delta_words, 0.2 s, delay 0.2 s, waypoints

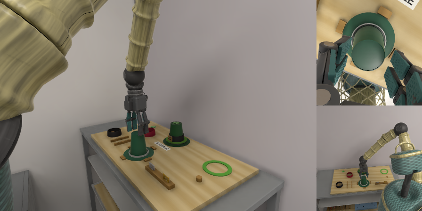R -100 277 773, 0 100 0, 71 0 -71, 66. Base. Camera 411, -1 22 97, 100 3 0

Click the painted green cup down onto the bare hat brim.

R right 1 up 2 away 1 tipleft 1 B500500500
